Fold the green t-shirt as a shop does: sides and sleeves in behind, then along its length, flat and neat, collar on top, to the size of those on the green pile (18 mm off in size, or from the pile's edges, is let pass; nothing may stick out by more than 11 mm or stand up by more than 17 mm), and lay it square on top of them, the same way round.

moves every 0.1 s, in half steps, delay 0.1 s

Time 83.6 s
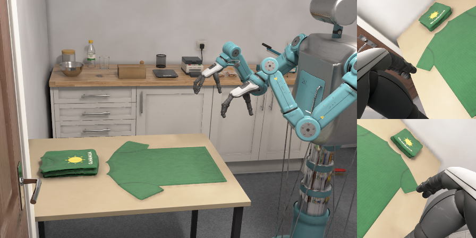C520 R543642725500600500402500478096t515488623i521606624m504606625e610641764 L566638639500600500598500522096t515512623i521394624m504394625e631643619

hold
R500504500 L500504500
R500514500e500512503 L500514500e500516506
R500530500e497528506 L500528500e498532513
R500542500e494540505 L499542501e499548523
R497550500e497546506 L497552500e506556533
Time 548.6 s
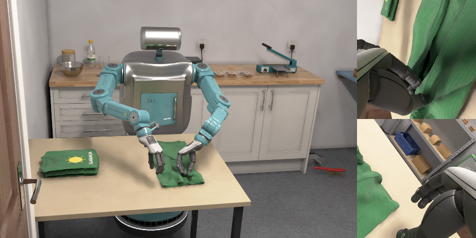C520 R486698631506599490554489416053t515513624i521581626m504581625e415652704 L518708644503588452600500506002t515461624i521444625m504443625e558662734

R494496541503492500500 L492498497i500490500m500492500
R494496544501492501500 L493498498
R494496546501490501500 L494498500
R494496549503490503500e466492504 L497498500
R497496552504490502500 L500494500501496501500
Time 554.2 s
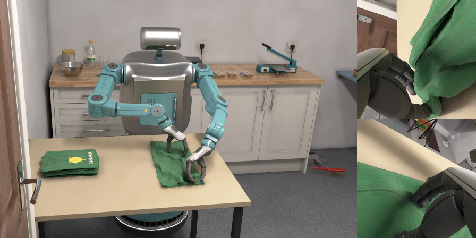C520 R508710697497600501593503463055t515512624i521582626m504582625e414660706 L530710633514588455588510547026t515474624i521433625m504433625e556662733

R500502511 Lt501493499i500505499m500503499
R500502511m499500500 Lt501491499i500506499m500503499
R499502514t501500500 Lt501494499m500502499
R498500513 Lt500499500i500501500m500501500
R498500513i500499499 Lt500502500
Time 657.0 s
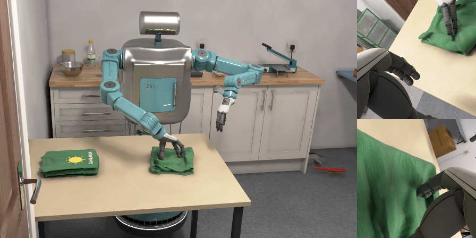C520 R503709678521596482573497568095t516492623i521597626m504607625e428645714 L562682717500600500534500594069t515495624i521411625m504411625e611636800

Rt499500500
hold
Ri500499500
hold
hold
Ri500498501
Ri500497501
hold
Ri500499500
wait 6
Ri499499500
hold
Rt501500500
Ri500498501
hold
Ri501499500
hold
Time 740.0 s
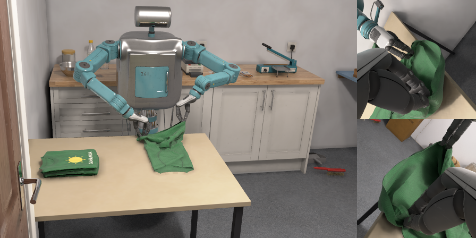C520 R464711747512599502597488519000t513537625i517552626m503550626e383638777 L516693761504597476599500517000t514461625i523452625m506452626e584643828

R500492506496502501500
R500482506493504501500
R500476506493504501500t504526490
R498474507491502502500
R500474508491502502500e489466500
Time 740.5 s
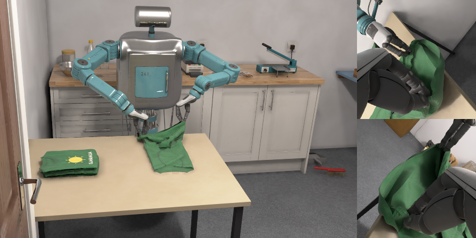C520 R464707748510599496598491518000t513537625i517552626m503550626e380634777 L516693761504597476599500517000t514461625i523452625m506452626e584643828

R500478506493502501500e490468501
R500482506494502500500
R500490503497502500500
hold
hold
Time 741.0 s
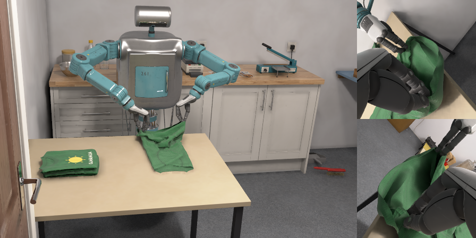C520 R464703749509599492598492516000t513536625i517551626m503550626e379628777 L516693761504597476599500517000t514461625i523452625m506452626e584643828

hold
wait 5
R500508497503500500500
R500516494507498502500
R499524493510498502500
R499528493510498502500
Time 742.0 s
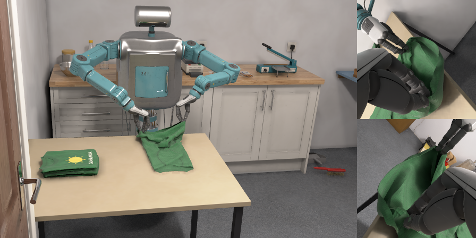C520 R464705748509599495598492517000t513536625i517551626m503550626e380632777 L516693761504597476599500517000t514461625i523452625m506452626e584643828

R499528493510498502500
R500522492507498502500
R500512494
hold
hold
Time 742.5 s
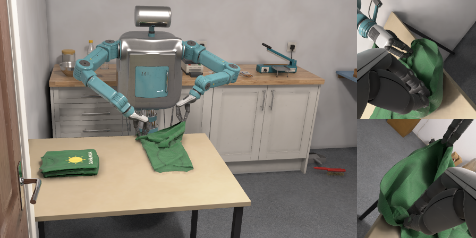C520 R464710747508600501598492518000t513536625i517551626m503550626e383636776 L516693761504597476599500517000t514461625i523452625m506452626e584643828

hold
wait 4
R500500500501500501500t504525490
R503498500t503517493i503490496m502499497
R504494502500500503500t502501498i503504500m501511500
R503492500t501490499i502512499m501513499
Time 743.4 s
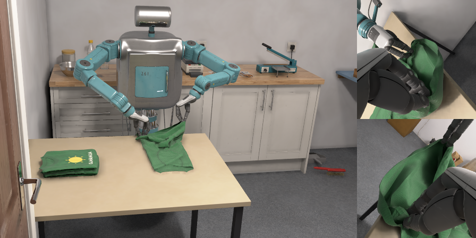C520 R464710747507600501598493518001t515536625i520550625m504553625e384635776 L516693761504597476599500517000t514461625i523452625m506452626e584643828

R503490500500504503500t500488499i501520500m500517500
R501488501500508503500t500488500i501518499m500511500
R499482501500514503500t500495500i501510499
R497478500499520501500i501502500
R497474500500522500500e486460499
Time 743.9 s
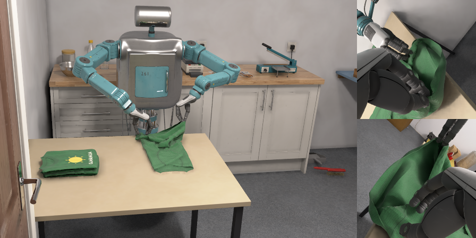C520 R464706747505600500600495508031t515524624i521570625m504569625e382630776 L516693761504597476599500517000t514461625i523452625m506452626e584643828

R497474500501520501500
R497478500500520503500
R497482500500522503500
R497486500500528503500
R497490500501532501500
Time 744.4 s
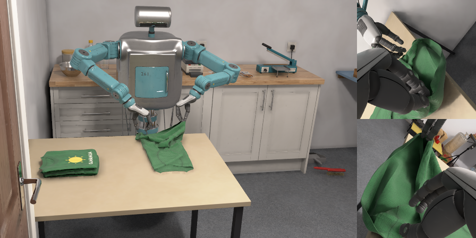C520 R463701747503600499599497488031t515524624i522569625m504569625e381619776 L516693761504597476599500517000t514461625i523452625m506452626e584643828

R497492500501534501500e513454499
R496494501501534501500e510456502
R496494501501534501500e507468502
R497494503501534501500e490498504
R497494500500534500500
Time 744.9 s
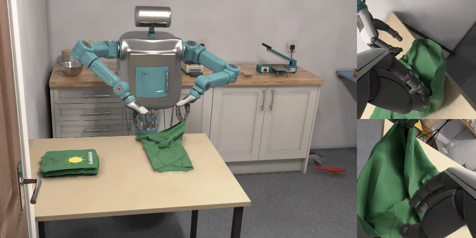C520 R462699747501600500591499459031t515524624i522569625m504569625e382611776 L516693761504597476599500517000t514461625i523452625m506452626e584643828

R496494498500536500500
R496496498500536500500
R497496497500536500500
R496496498501534501500
R496496498501534501500
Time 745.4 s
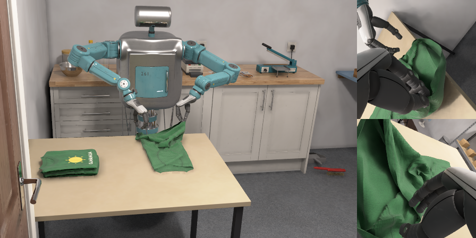C520 R461698747501600500574499433031t515524624i522569625m504569625e378618777 L516693761504597476599500517000t514461625i523452625m506452626e584643828

R497496500500534500500
R497498500500534500500
R497500500500534500500
R497500500501532501500
R497500500501520501500
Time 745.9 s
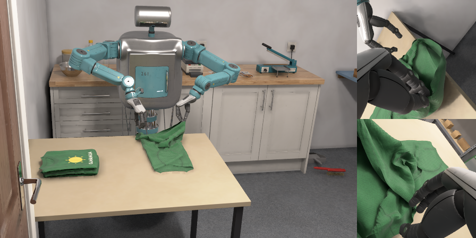C520 R460697747500600500551500414031t515524624i522569625m504569625e379622776 L516693761504597476599500517000t514461625i523452625m506452626e584643828

hold
hold
hold
R499506501499510501500
R496514501497520500500
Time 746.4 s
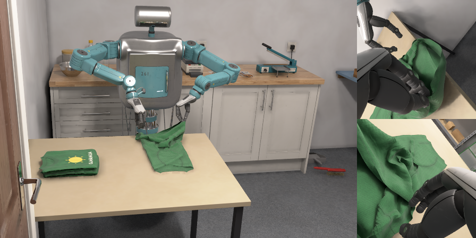C520 R460697747500600500546500411031t515524624i522569625m504569625e380623776 L516693761504597476599500517000t514461625i523452625m506452626e584643828

R494520503499526499500
R493522501499530499500e519516494
R493524501499536499500
R496528501499538501500
R497530503499532501500
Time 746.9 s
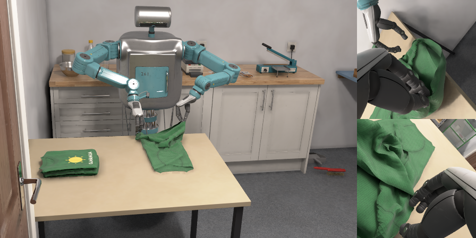C520 R458704747500600499518499402031t515524624i522569625m504569625e385628775 L516693760504597476599500517000t514461625i523452625m506452626e584643828

R499530501500524500500
R500528500500512500500
R499526499
R500524500
R500520500
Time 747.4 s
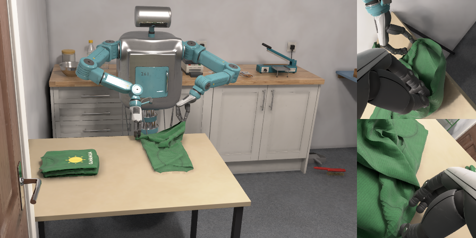C520 R458711747500600499508499400031t515524624i522569625m504569625e388634774 L516693761504597476599500517000t514461625i523452625m506452626e584643828

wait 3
Ri499500500
hold
Rt500500501
hold
Rt500503500i500496500m500496500
Rt500506500i500495500m500495500
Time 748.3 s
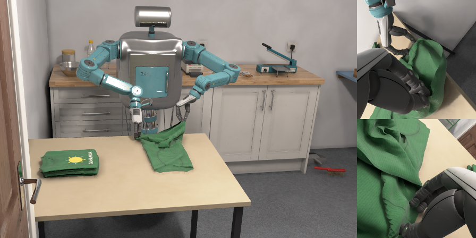C520 R458711747500600499508499400029t515525625i521568625m504569625e388635774 L516693761504597476599500517000t514461625i523452625m506452626e584643828

Ri500495500m500495500
Rt500505500i500495500m500495500
Rt500505500i500495500m500495500
Rt500505500i500495500m500495500
Rt500505500i500494500m500495500
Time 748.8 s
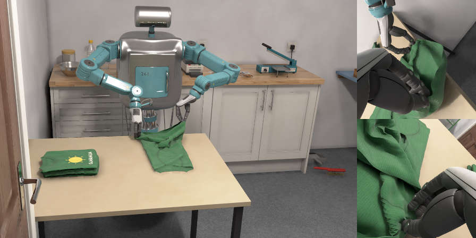C520 R458711747500600499508499400014t515532625i521561626m504560625e388635774 L516693761504597476599500517000t514461625i523452625m506452626e584643828

Rt500506500i500494500m500495500
Rt500506500i500494500m500495500
Rt500506500i500493500m500495500
Rt500506500i500493499m500495500
Rt500507499i500492498m500495500
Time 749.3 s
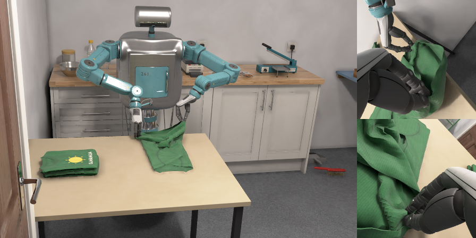C520 R458711747500600498508498400000t515539625i521553626m504553626e388635774 L516693761504597476599500517000t514461625i523452625m506452626e584643828

Rt500507499m500494500
Rt501505498i500495498m500498499
Rt501514495i499490496m501496497
Rt502522492i498485494m501493496
Rt503526490i498483493m501492496
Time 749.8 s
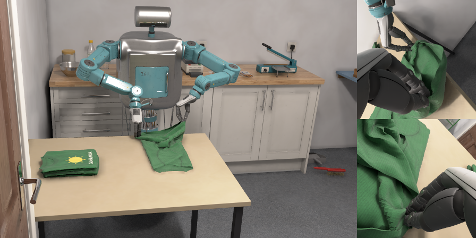C520 R458711747500600499508499400000t514540625i520551626m504550625e388635774 L516693761504597476599500517000t514461625i523452625m506452626e584643828

hold
hold
hold
hold
hold
